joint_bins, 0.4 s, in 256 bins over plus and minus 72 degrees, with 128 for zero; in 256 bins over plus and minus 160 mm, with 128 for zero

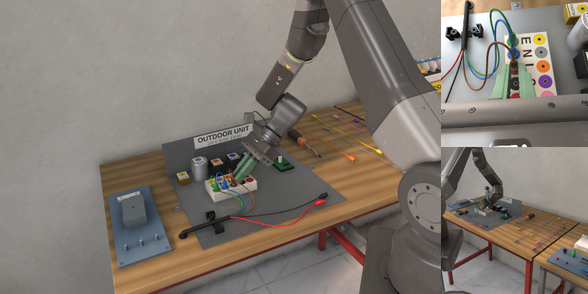R joints 39 51 86 59 58 -127, 514 -207 836, 49 54 -68, 74 -68 0, 11. Torso joints 438. Base. Camera 168 496 1333, 43 -78 -46, -89 -44 -10

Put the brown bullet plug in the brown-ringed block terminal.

128 130 128 129 127 126 0 128 128 128 128
